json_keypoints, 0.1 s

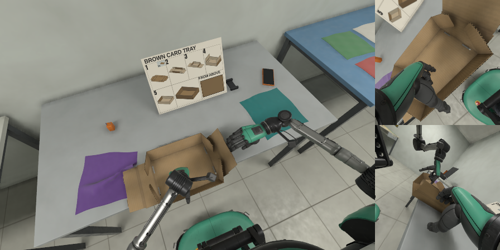R 423 -178 880, 1 50 -87, 2 87 50, 70, tips 15 5 125, 21 90 125, 4 89 125, -12 90 121, -27 90 109. L 353 91 861, -34 7 -94, -92 19 34, 72, tips 15 12 123, 15 -105 124, 6 -44 74, -10 -40 66, -21 -39 59. Base. Camera 201 111 1601, 49 -15 -86, -34 -94 -4
{"right": {"points": [421.2, -237.8, 983.9, 421.8, -216.8, 857.6, 423.4, -139.1, 902.3], "thumb": [14.8, 4.8, 124.5], "index": [21.2, 89.9, 125.1], "middle": [4.0, 88.9, 125.2], "ring": [-12.5, 89.8, 121.4], "little": [-27.5, 90.1, 108.9]}, "left": {"points": [393.6, 83.2, 973.2, 310.8, 99.7, 876.4, 395.2, 82.3, 844.8], "thumb": [15.0, 12.2, 122.8], "index": [15.0, -105.5, 123.7], "middle": [6.3, -43.7, 74.3], "ring": [-9.8, -40.2, 66.0], "little": [-21.3, -38.9, 59.3]}, "base": [0.0, 0.0, 0.000]}

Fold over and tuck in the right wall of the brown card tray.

{"right": {"points": [421.3, -238.0, 983.8, 421.8, -217.2, 857.3, 423.4, -139.0, 902.3], "thumb": [14.9, 4.6, 124.5], "index": [21.3, 89.7, 125.1], "middle": [3.9, 88.9, 125.1], "ring": [-12.4, 90.0, 121.3], "little": [-27.5, 91.2, 108.9]}, "left": {"points": [393.0, 83.2, 962.3, 310.1, 99.7, 865.4, 394.8, 82.3, 833.8], "thumb": [15.2, 12.2, 122.7], "index": [15.7, -105.9, 123.7], "middle": [6.3, -43.7, 74.2], "ring": [-9.9, -40.3, 66.0], "little": [-20.9, -38.9, 58.6]}, "base": [-0.1, 0.0, 0.000]}
